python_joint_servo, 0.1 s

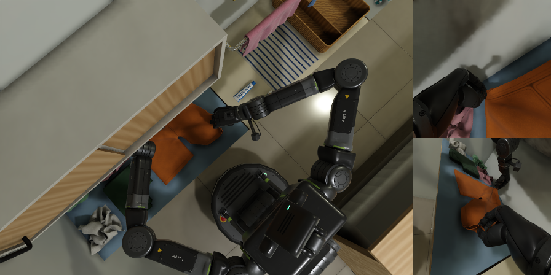R joints 119 56 -123 124 70 -27 27, 452 -123 55, 9 11 -99, 60 79 14, 0, tips 17 46 120, 21 60 126, 4 57 124, -13 54 122, -28 54 109. L joints 101 29 -101 76 53 -53 64, 703 143 52, 15 0 -99, -99 1 -15, 0, tips 16 -46 122, 19 -57 126, 4 -53 124, -13 -49 121, -28 -51 110. Torso joints 187. Base. Camera 361 56 1179, 8 -9 -99, -71 -70 0
right.servo_j([2.081, 0.977, -2.153, 2.169, 1.227, -0.471, 0.465])
right.gripper.move(0.000)
right.move_thumb(0.017, 0.046, 0.120)
right.move_index(0.021, 0.060, 0.126)
right.move_middle(0.004, 0.057, 0.124)
right.move_ring(-0.013, 0.054, 0.122)
right.move_little(-0.028, 0.054, 0.109)
left.servo_j([1.757, 0.502, -1.770, 1.330, 0.933, -0.921, 1.109])
left.gripper.move(0.000)
left.move_thumb(0.016, -0.046, 0.122)
left.move_index(0.019, -0.057, 0.126)
left.move_middle(0.004, -0.053, 0.124)
left.move_ring(-0.013, -0.049, 0.121)
left.move_little(-0.028, -0.051, 0.110)
torso.move(0.187)
base.move(0.000, 0.000, 0.000)

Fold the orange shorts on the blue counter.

right.servo_j([2.088, 1.007, -2.152, 2.181, 1.261, -0.480, 0.420])
right.move_thumb(0.018, 0.064, 0.111)
right.move_index(0.020, 0.042, 0.118)
right.move_middle(0.004, 0.051, 0.121)
right.move_ring(-0.012, 0.053, 0.122)
right.move_little(-0.028, 0.055, 0.109)
left.servo_j([1.747, 0.452, -1.772, 1.224, 1.033, -0.890, 0.997])
left.move_thumb(0.019, -0.068, 0.110)
left.move_index(0.020, -0.038, 0.118)
left.move_middle(0.005, -0.047, 0.121)
